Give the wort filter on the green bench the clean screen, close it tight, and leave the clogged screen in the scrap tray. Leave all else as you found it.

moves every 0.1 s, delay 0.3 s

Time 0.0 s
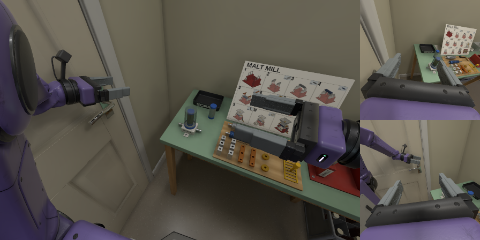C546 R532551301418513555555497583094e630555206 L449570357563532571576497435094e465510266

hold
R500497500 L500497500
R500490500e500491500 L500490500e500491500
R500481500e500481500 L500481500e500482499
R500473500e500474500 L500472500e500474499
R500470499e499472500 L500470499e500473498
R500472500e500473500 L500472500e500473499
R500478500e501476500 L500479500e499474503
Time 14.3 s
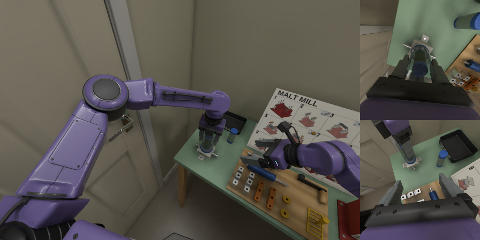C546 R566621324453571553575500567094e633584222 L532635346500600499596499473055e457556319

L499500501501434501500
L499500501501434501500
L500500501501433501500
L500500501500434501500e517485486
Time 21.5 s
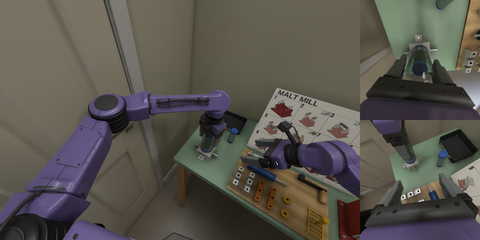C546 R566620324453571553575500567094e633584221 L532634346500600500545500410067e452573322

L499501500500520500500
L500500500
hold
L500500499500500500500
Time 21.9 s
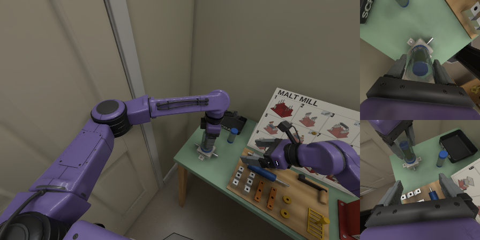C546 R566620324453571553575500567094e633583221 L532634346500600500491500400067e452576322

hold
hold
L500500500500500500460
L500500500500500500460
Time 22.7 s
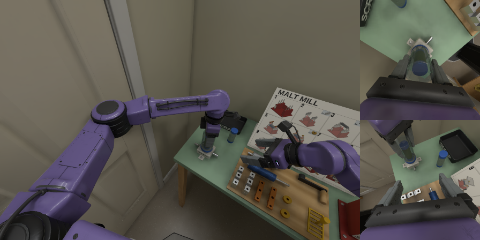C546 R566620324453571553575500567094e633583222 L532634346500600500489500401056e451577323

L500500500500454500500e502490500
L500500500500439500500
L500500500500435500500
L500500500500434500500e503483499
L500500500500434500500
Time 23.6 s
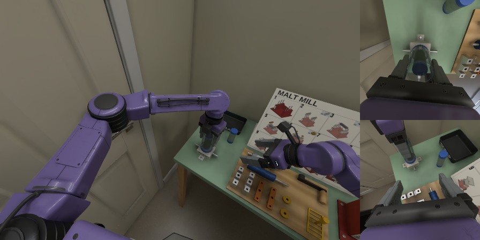C546 R566621324453571553575500567094e633584222 L532634346500600500580500440056e452570322

L500500501501434500500e506480495
L500500501501434501500
L500500501501434501500e506483494
L500500501501434501500
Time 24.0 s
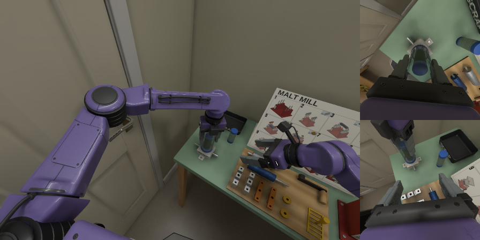C546 R566621324453571553575500567094e633584222 L532634346500600499597500524056e454561320

L500500501501434501500
L500500501501434501500e510482492
L500500501501433501500
L500500501500434501500
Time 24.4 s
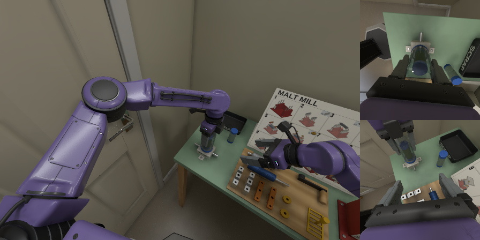C546 R566621324453571553575500567094e633584222 L532634346501600500550500587056e456555318

L500500501500434501500
L500499501500434501500e514482488
L500499501500433501500
L499499501500434501500
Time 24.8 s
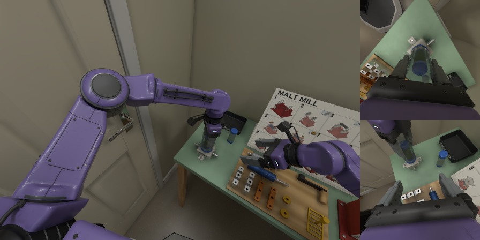C546 R566621324453571553575500567094e633584222 L532634346501600500482500598056e459550316

L499499501500434501500e516485486
L499499501500434501500
L499499501500434501500
L499499501500434501500
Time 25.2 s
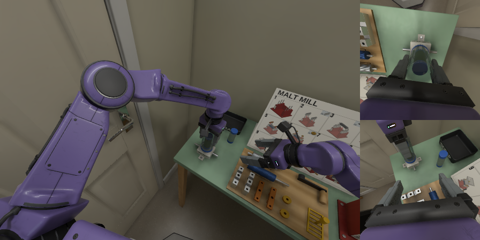C546 R566621324453571553575500567094e633584222 L532634346501600500412501548056e465542310

L499499501500434501500e518490484
L499499501500434500500
L499499501500434500500
L499499501500434500500
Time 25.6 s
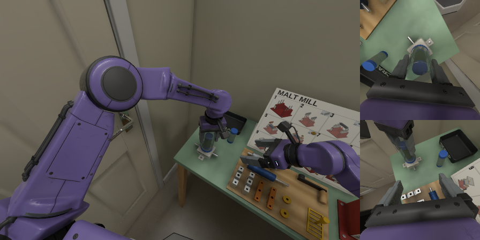C546 R566621324453571553575500567094e633584222 L532634346501600500405501470056e471538305

L499499501500434500500e518495483
L499499501500439500500
L499499501500458500500
hold
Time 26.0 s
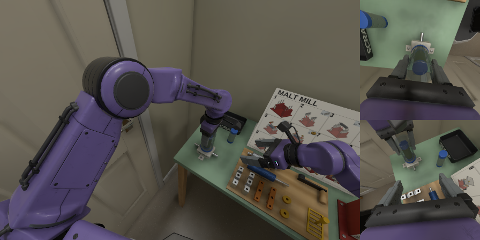C546 R566621324453571553575500567094e633584222 L532633346500600500455500411056e477535299

hold
hold
L499500500500500500500
hold
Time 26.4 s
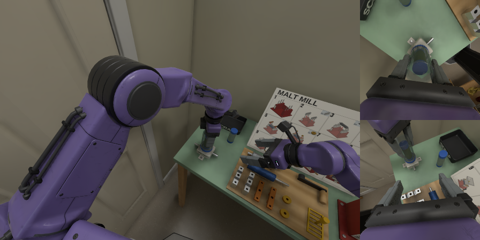C546 R566621324453571553575500567094e633584222 L532633346500600500500500400056e480534296

hold
hold
hold
L499500500500500500500
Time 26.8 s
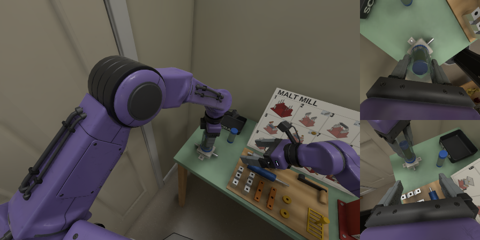C546 R566621324453571553575500567094e633584222 L532633346500600500501500400056e480534296

hold
hold
hold
L500500500500501500511
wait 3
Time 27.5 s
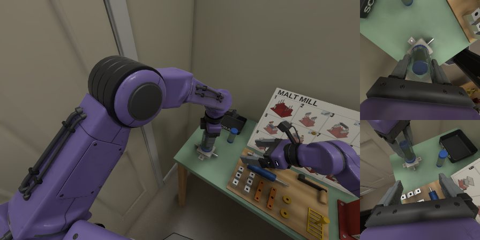C546 R566621324453571553575500567094e633584222 L532633346500600500502500400056e481534296

L500500500500507500500
L499500500500528500500
L499499501500549500500
L499500500500562500500
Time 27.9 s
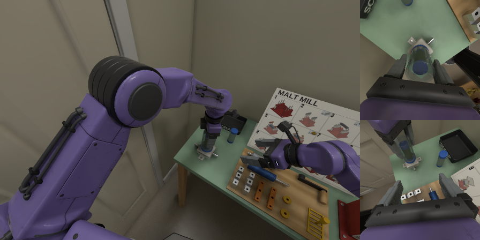C546 R566621324453571553575500567094e633584221 L532633346500600500501500400067e481535296

L500500501499565500500e481507519
L500500500499566500500
L500500500500566500500
L500500500500566500500e481510517
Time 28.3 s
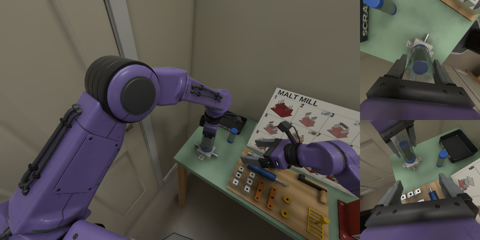C546 R566621324453571553575500567094e633584221 L532633346500600500456500410067e477535299

L500500499500566500500
L500500500500566500500
L500500500500566500500e483514516
L500500500500566500500
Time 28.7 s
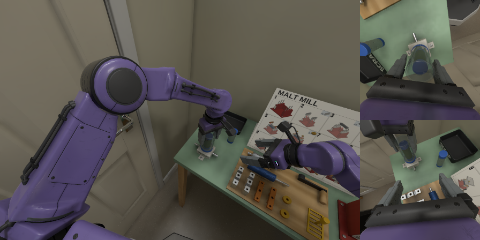C546 R566621324453571553575500567094e633584221 L532633346500600500402500478067e469539307

L500500500500566500500
L500500500500566500500e485518514
L500500500500566501500
L500500500500566501500
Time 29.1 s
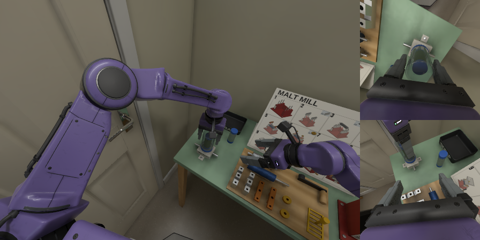C546 R566621324453571553575500567094e633584221 L532633346500600500411500546067e464543311

L500500500500566500500e488519511
L500500499499566500500
L499500500499566500500
L499500500500565500500e491520509
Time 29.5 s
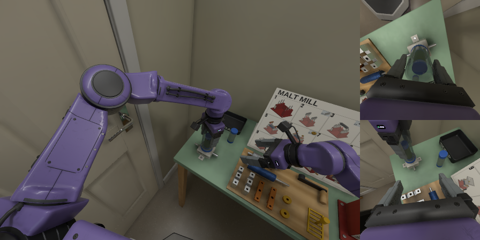C546 R566621324453571553575500567094e633584221 L532633346500600500481500598067e459550316

L500500500500566500500
L500500499500566500500
L500500500500566500500e493519506
L500500500500566500500
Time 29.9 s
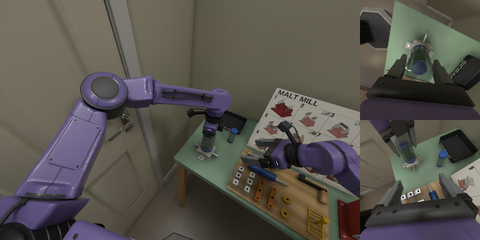C546 R566620324453571553575500567094e633584221 L532633346500600500548500588067e456555318

L500501500500566500500e493521505
L501500500500566500500
L500500500500566500500e496520504
L500500500500566500500
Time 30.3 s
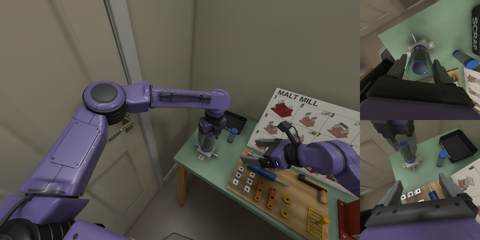C546 R566621324453571553575500567094e633584222 L532633346500600500596500527067e453562321

L500500500499566500500e498521503
L500501499499566500500
L500500500500566500500
L500500500500566500500e499518501
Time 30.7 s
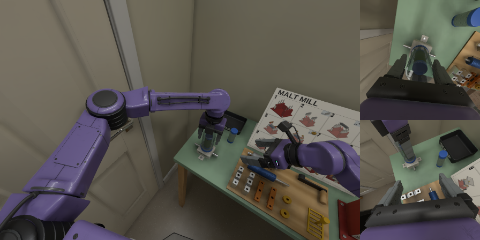C546 R566621324453571553575500567094e633584221 L532633346500600500581500441067e452570322

L500500500500559500500
L500500500500539500500
L500500500500518500500
hold
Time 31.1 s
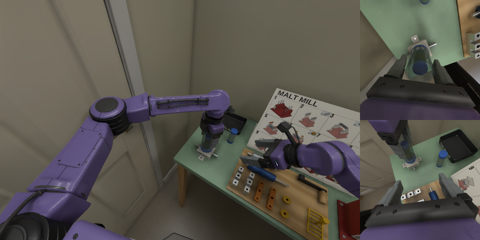C546 R566621324453571553575500567094e633584221 L532633346500600500514500401067e451577322

hold
L500500500500500500460
L500500500500500500460
L500500500500500500490
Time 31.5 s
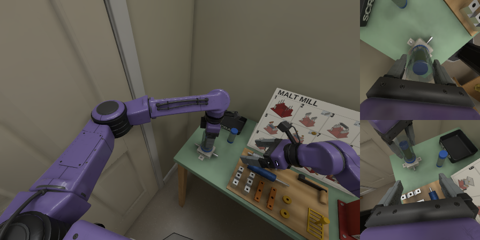C546 R566621324453571553575500567094e633584221 L532633346500600500489500401067e451577322

L500500500500500500490
L500500500500499500490
L500500500500484500500
L500500500500462500500e501492500
L500499500500444500500
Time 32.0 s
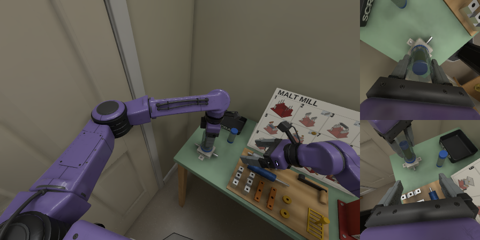C546 R566621324453571553575500567094e633584221 L532633346500600500489500401056e451577322

L500499500500436500500
L500499500500434500500e502483499
L500499500501434500500
L500499500501434500500
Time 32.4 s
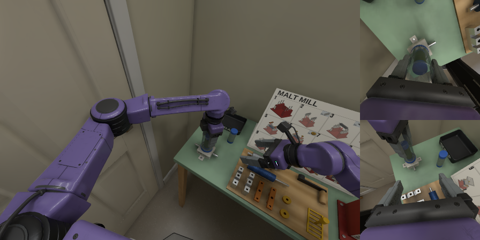C546 R566621324453571553575500567094e633584221 L532634346500600500543500410056e452573322

L500499500501434500500e503481497
L500499500501434500500
L500499500501434500500
L500499500501434500500e505482496
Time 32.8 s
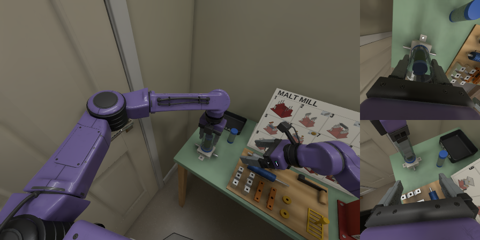C546 R566621324453571553575500567094e633584221 L532633346500600499595500467056e453567322

L500498500501434501500
L500498500501434501500
L500498500501434501500e508480493
L500498500501433501500
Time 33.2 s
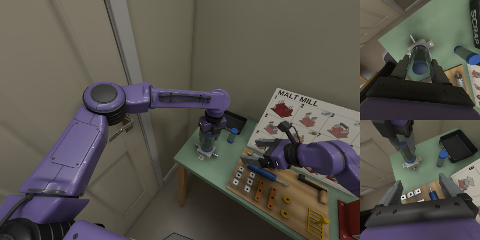C546 R566621324453571553575500567094e633584222 L532633346501600499589500545056e454560320

L500498500501433501500
L500498500500434501500e511480490
L500498501500434501500
L500498501500434501500
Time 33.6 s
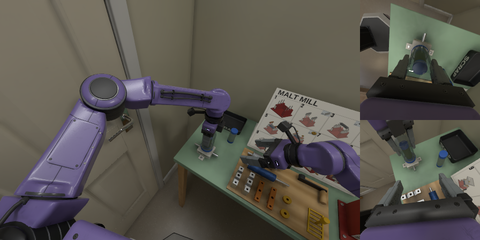C546 R566621324453571553575500567094e633584221 L532633346501600500530500595056e457553318

L500498501500434501500e513482488
L500497501500434501500
L500497501500434501500
L500497501500434501500e516484486
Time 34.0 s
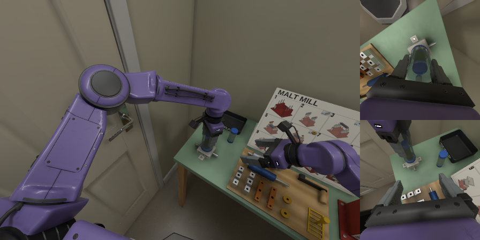C546 R566620324453571553575500567094e633584222 L532632346501600500462500592056e460548315

L500497501500433501500
L500497501500434501500
L500497501500434501500e517487484
L499497502500434501500
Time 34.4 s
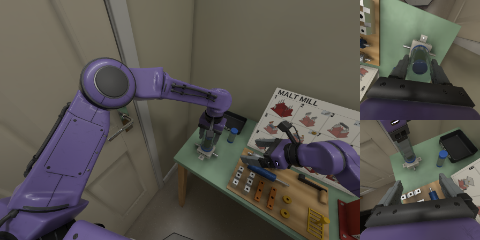C546 R566620324453571553575500567094e633584222 L532633345501600500404501528056e466541309

L499497502501434501500
L499496502500434501500
L499496502500434501500e518492482
L499496501500433501500e518494483
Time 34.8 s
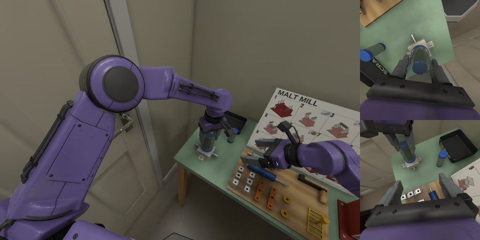C546 R566621324453571553575500567094e633584222 L532633345501600500413500450056e472537304

L499496501500434501500e517495483
L499496501500450501500
L499497501500472501500
hold
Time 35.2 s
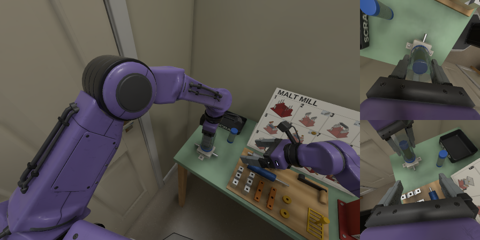C546 R566621324453571553575500567094e633584221 L532632345501600500466500406056e476535299

L500500500500498500500
hold
R500500500500500500468
L499490499
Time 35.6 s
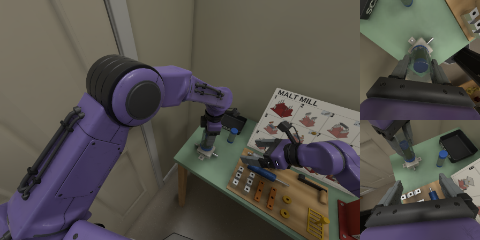C546 R566621324453571553575500567094e633584222 L532631346500600500500500400055e480534296

L499476499
L500458500
L500446500
L497439499
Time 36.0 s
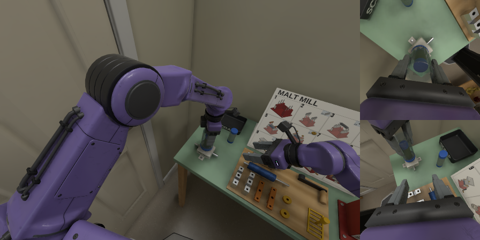C546 R566621324453571553575500567062e633584221 L532629346500600500500500400055e479532295

R499499500 L492438498
R491500504500503500500 L478447495e475475485
R480502510500507500500 L463459491e466472484
R465504518500511500500 L451473489e461472483
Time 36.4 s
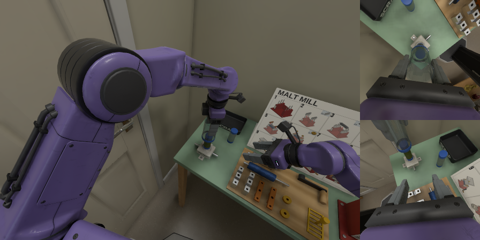C546 R566621324453571553575500567062e633584221 L531612346500600500500500400056e477527291

R454505524500514500500 L448482488e462475482
R447505528500517500500 L453488489
R446506530500518500500 L461491491
R449509531501518500500 L474494494
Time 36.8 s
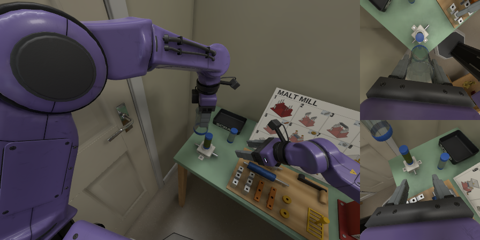C546 R557622329459571557581500558062e631586232 L517597342501600500500500400056e463516284

R454513532501516500500e464515559
R462519531501512500500
R472523530
R483525526
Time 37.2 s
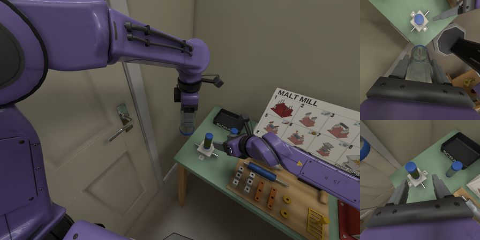C546 R539625339471571564591500541062e622590254 L507595340500600500500500400056e456512279

R490522521 L500500499
R495515514
R497508507
R499503503
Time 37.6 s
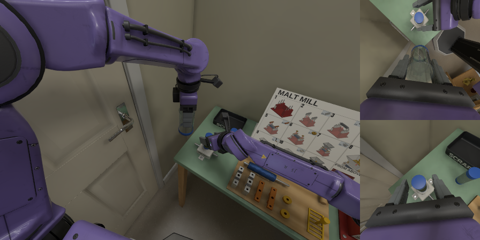C546 R531633349475571566594500535062e613595263 L507595340500600500500500400056e456512279

hold
hold
R500500500500500500467
hold
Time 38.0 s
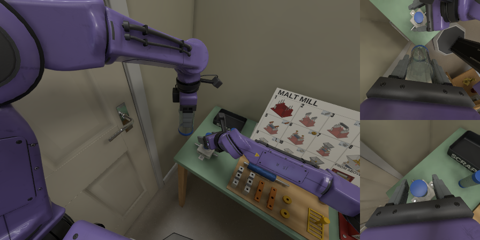C546 R530635351475571566594500535062e611596264 L506595340500600500500500400056e456512279

hold
hold
hold
R500491500500500500492
R501478501500501500500
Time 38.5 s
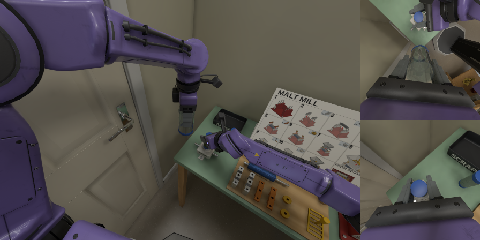C546 R530635351475571566594500535035e611596264 L506595340500600500500500400056e456512279

R509467510500503500500
R519464522500506500500
R529470535500508500500
R535478543500509500500e494491508
R539488547500509499500
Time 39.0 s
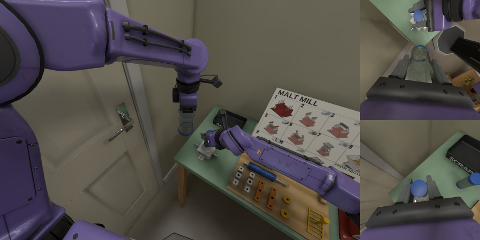C546 R531629352476570567594500534035e612593265 L506595340500600500500500400056e455512279

R540496549500509500500
R540504549501510500500
R540509548501510500500
R540513547501510499500
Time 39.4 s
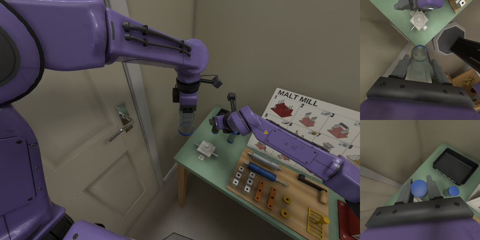C546 R542621365482571568597500525035e610589268 L506595340500600500500500400056e456512279

R539515546501509499500
R536516543501509500500
R533516539501508500500
R527515532501507500500
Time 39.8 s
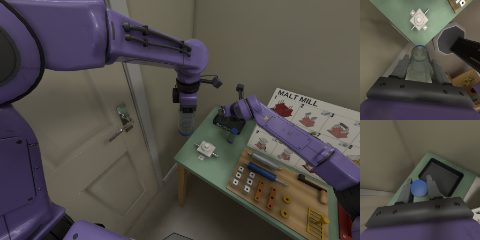C546 R557624384491571570599500513035e603589274 L506595340500600500500500400056e456512279

R522514526500506499500
R515511517
R508506509
R503502503501501500500
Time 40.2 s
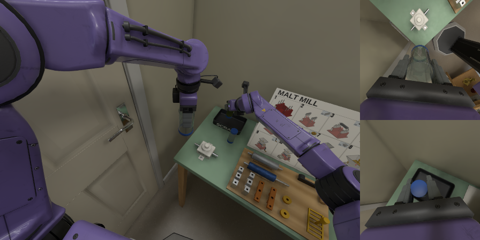C546 R567628396497571571600500504035e596590278 L506595340500600500500500400056e456512279

hold
hold
hold
R500510500
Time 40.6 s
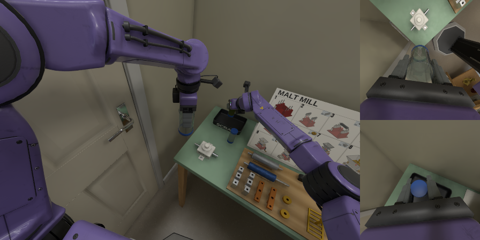C546 R571631401500571571600500501035e591590280 L506595340500600500500500400056e456512279

R500519500
R500526500
R500524500
R500521499
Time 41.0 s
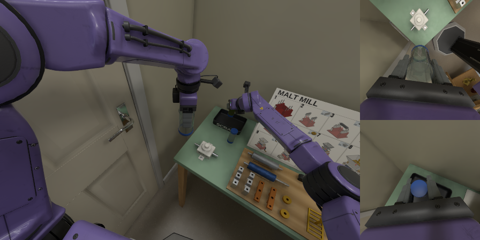C546 R571633401500571571600500501035e591592280 L506595340500600500500500400056e456512279

R500518499
R500513500
R500509500
R499505500
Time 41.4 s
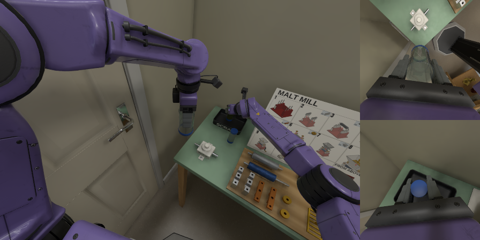C546 R571641401500571571600500501035e589595280 L506595340500600500500500400056e456512279

hold
hold
hold
R500500500500500500529
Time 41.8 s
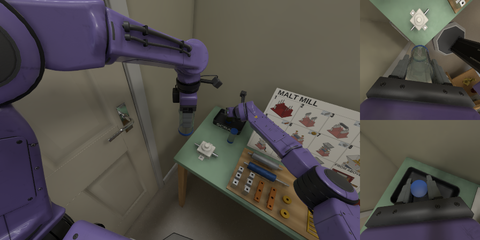C546 R571644401499571571600500501035e588596280 L506595340500600500500500400056e456512279

hold
hold
hold
R500497498
R500488491e515500493
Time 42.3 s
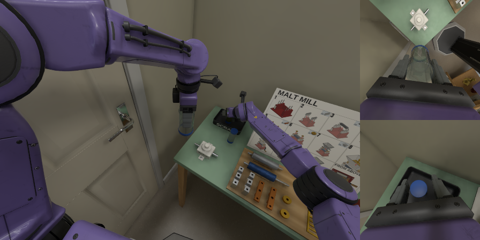C546 R571644401500571571600500501064e588596280 L506595340500600500500500400056e456512279

R501476483e527496488
R500462473500502500500e537490483
R500454465500505500500e539485481
R496456456500511500500
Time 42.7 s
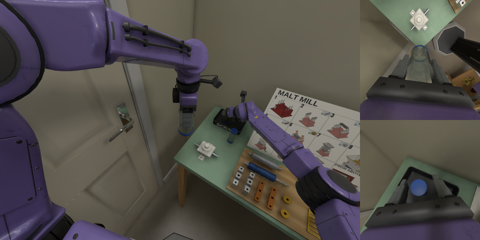C546 R571641398500571571600500501064e592596278 L507595339500600500500500400056e456512279

R492463449499516500500
R487473444499520500500
R485480442499520500500
R485492445499519500500
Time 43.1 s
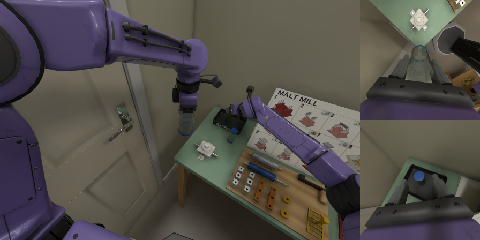C546 R570628387505570571600500493064e603592273 L506595340500600500500500400056e455512279

R487502450499517500500
R490510458499515500500
R493514467499513500500
R496514478499510500500
